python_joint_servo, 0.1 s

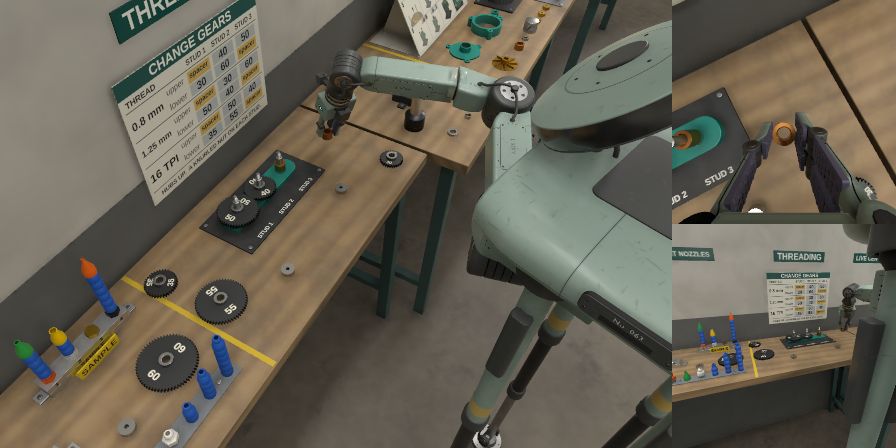R joints 59 100 -85 97 -96 80 51, 827 -108 85, 36 -8 -93, -20 -98 0, 28. Torso joints 618. Base. Camera -24 648 1015, 48 -44 -76, -68 -73 0
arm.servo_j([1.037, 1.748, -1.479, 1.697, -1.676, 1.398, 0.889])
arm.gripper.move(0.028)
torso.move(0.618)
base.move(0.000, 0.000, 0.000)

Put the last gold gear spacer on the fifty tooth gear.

arm.servo_j([0.972, 1.788, -1.449, 1.719, -1.639, 1.433, 0.922])
arm.gripper.move(0.017)
